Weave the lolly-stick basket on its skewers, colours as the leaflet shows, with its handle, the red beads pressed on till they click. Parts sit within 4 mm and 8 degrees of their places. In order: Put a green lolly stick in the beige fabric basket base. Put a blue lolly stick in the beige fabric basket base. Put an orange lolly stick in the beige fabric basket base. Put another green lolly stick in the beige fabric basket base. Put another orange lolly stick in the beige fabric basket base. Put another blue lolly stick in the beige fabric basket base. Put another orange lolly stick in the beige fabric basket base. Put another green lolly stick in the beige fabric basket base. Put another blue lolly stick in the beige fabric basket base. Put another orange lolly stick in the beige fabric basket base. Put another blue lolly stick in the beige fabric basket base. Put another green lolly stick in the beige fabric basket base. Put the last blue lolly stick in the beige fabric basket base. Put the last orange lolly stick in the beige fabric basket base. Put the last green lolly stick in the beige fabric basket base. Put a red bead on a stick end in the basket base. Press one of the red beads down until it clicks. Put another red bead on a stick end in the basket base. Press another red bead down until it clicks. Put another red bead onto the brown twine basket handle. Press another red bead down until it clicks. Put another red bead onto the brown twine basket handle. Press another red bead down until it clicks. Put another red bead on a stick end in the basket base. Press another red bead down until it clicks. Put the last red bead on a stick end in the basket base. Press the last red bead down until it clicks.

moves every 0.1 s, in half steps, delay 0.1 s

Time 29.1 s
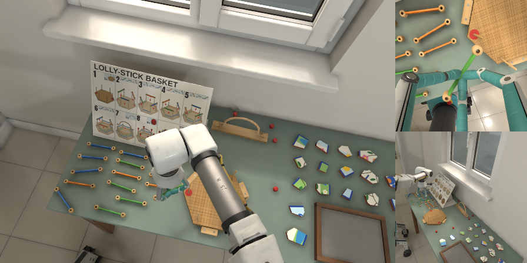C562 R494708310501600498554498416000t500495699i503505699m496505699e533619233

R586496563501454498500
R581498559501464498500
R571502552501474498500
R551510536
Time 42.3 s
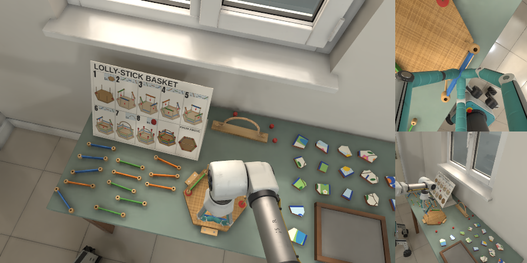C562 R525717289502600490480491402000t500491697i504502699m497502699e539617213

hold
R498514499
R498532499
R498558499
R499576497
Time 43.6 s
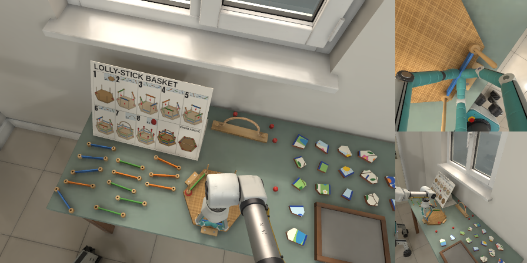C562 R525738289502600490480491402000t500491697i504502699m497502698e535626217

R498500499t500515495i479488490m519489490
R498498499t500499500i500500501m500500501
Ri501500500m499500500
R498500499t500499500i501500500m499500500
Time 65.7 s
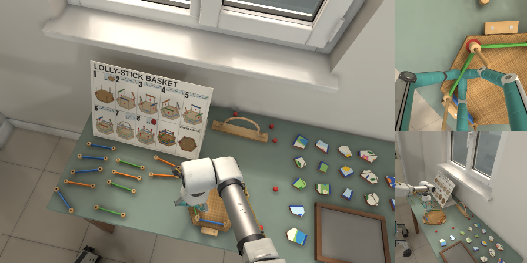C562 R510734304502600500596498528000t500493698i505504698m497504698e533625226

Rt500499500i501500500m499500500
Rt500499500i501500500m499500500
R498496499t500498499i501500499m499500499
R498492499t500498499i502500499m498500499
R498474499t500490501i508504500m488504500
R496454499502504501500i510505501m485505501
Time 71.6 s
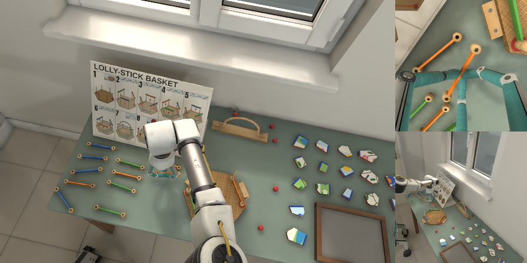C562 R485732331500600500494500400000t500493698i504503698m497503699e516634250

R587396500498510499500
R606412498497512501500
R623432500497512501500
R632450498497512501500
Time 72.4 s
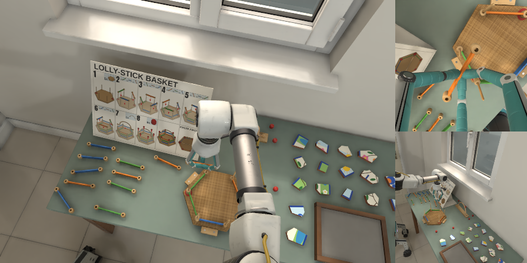C562 R521711331499600498483498402000t500493698i504503698m497503699e526622244

R571510497
R543516498
hold
R504506499
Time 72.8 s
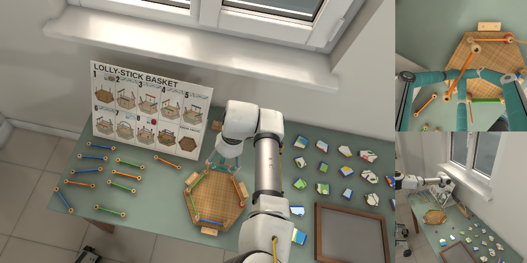C562 R533713331500600497481497402000t500493698i504503698m497503699e526622245

hold
hold
hold
R496500499502502501500
R494502498502504501500
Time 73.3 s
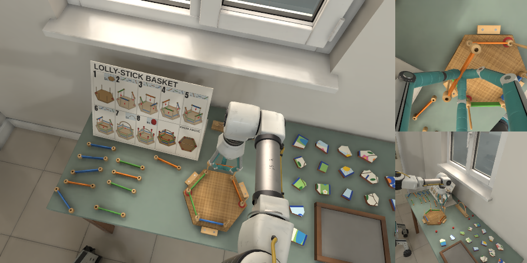C562 R534714331500600498481498402000t500493698i504503698m497503699e526622245

R494506498
R494508498500504500500
R494512498
R496512499
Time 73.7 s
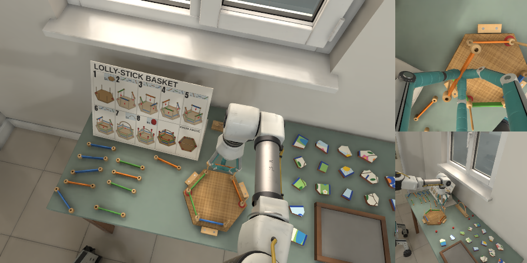C562 R533715331500600498479498402000t500493698i504503698m497503699e525623245

R496510499
hold
hold
hold
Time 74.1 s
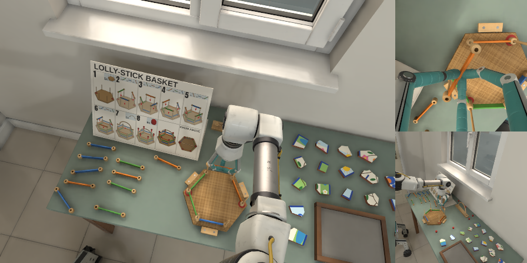C562 R533717331500600498478498402000t500493698i504503698m497503699e525624245

hold
R498510499
R498524499
R496544499
R496558499
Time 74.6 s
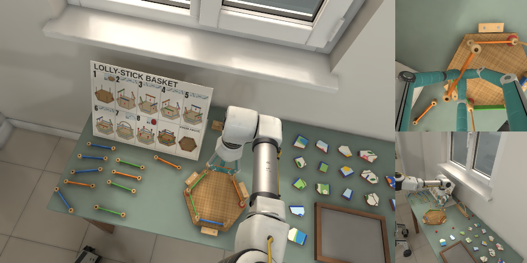C562 R533719331500600498478498402000t500493697i504503698m497503699e524625246

R496564499
R496562499
R498548499
R497536497
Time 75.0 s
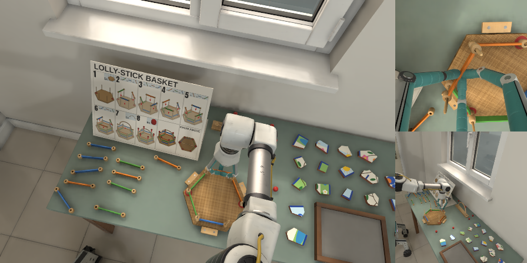C562 R533730331500600498478498402000t500493697i504503698m497503699e520630248

hold
hold
hold
R496498499
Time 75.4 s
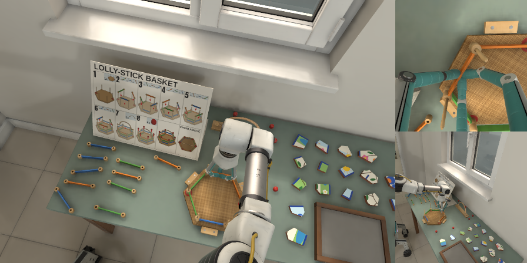C562 R533733331500600498478498402000t500493697i504503698m497503699e519631248

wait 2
R498498499t500515494i480488490m519488490
Rt500499500i500500501m500500501
Ri501500500m499500500
R496496499t500499500i501500500m499500500
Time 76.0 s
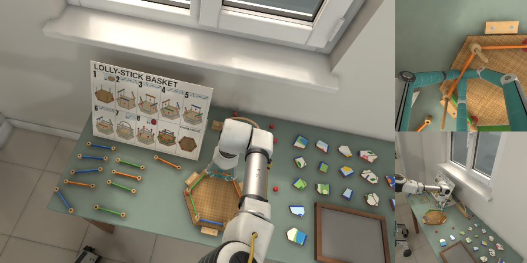C562 R533734331500600498478498402002t500491698i506504699m496504700e519631249

R496494499t500499500i501500499m499500499
R494492498t500498499i501501499m498501499
R485482499t500490501i510505500m488506500
R472472501t500489501i511505500m486506500
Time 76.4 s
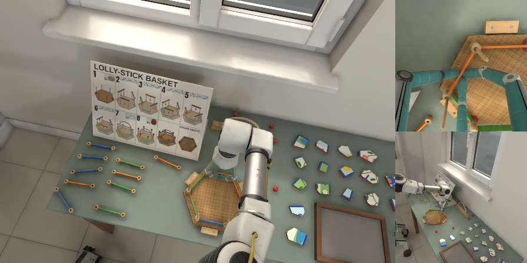C562 R532733331500600498478498402012t500486698i510507699m491507699e519631248

R441470505t500494501i508504500m491504500
R410474510500498500500i502501500m498500500
R381482514500496500500t500501501
R363488517500494500500i500500501
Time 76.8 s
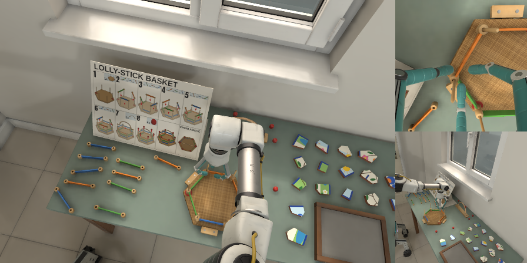C562 R521729332500600498479498402028t500480699i517510699m483510699e520630248

R354490518500494500500
R350492519500494500500
R350494519500494500500
R350496519500494500500
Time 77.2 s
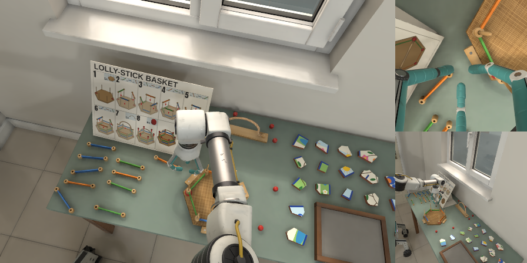C562 R498728336500600498482499402027t500480700i517510700m483510699e516632252

R350496519
R350496519502494501500
R351498517502494501500
R350498519502494501500
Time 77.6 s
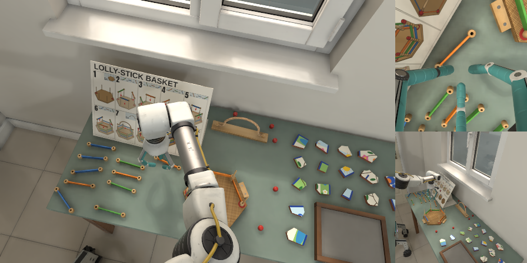C562 R474728339500600499486499401027t500480700i517510700m483510699e507634260

R350500519500494500500
R350500519500494500500
R350502519500494500500
R353504517502494501500
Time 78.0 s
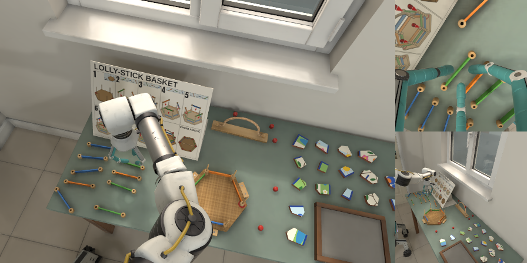C562 R450729342500600499489499401027t500480700i517510700m483510699e495636268

R351506517502494501500
R355510516
R368512516502496501500
R387516514
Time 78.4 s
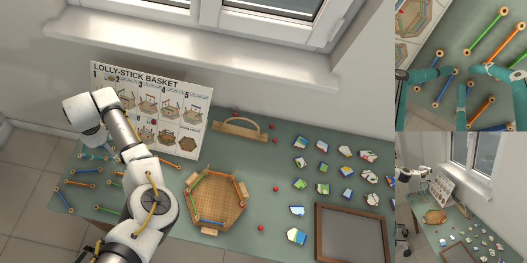C562 R427730345500600500491500400027t500480700i517510700m483510699e479638276

R419520508
R450524504
R474518502
hold
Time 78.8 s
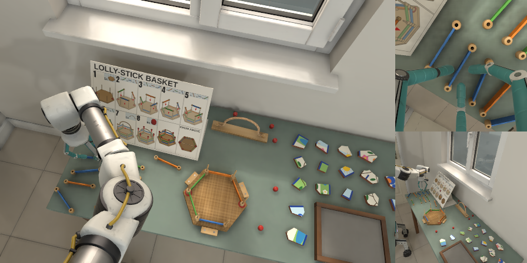C562 R417734347500600500492500400027t500480700i517510700m483510699e470639278

hold
R499500497
hold
hold
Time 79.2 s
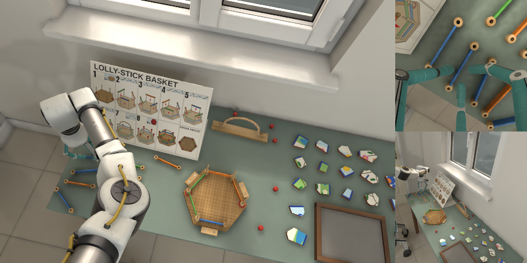C562 R416735347500600500492500400027t500480700i517510700m483510699e469639278

R498516499501500498500t500506500i495497500m503498501
R500532500
R499540497499498497500t500506500i495497500m504498500
R501532498t500506500i495497500m505497500
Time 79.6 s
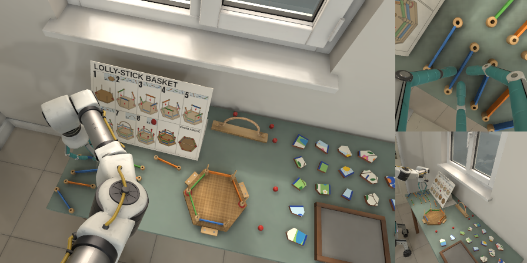C562 R416739347500600500492500400017t500486700i512507700m486508700e467640278

R498520499t500506500i495497500m505497500
R498510499t500506500i495497500m505497500
R498506499t500501500i499499500m505497500
R499504497m505497499
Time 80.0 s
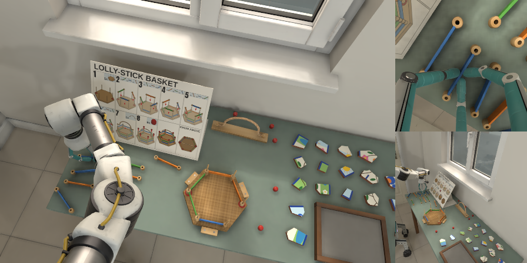C562 R416741347501600500493500400006t500491700i508506700m492506700e466641278

R499504497m506496499
Rt500509497i492494497m507495497
Rt500521491i477486488m520487489
R498496499t500532485i465479479m532479480
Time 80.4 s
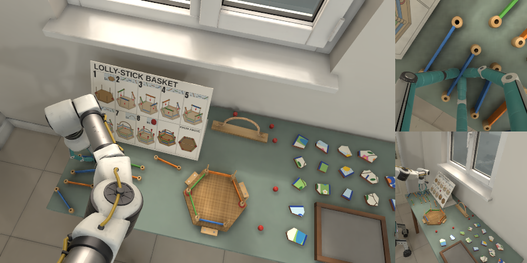C562 R416742347501600500493500400001t500492699i505504699m496504699e466641278

R498480499t500534483i463477477m535476477
R501460498t500532484i463477476
R513436494i463477477m536477477
R528418486500496500500t500531485m536477476
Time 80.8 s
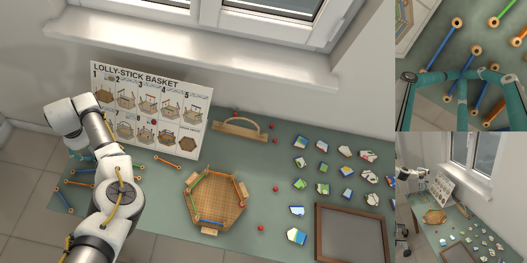C562 R417737347501600500493500400000t500494698i504504698m497505699e468640278

R555408476500488500500
R579410466500480500500
R603418459498476499500
R615430453498472499500
